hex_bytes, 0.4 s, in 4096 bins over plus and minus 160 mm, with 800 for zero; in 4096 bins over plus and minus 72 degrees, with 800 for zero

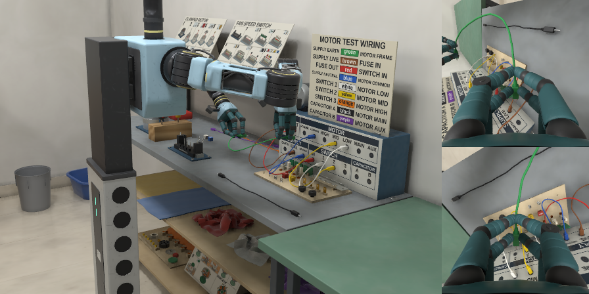R 213 443 1706, 0 100 0, -15 0 99, 0, tips 18 -4 130, 19 6 130, -19 12 131, -19 -9 131. L 64 495 1928, 39 66 -64, -49 74 46, 0, tips 18 3 132, 19 -6 132, -19 -10 130, -19 11 130. Base. Camera 1437, 0 27 96, 100 -1 0

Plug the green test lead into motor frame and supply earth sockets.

6F3B4D70F7F8806636FFF8008008008008008008008008008008008003F79CB9098727F88B3FED800800800800800800800800800800800800800800800
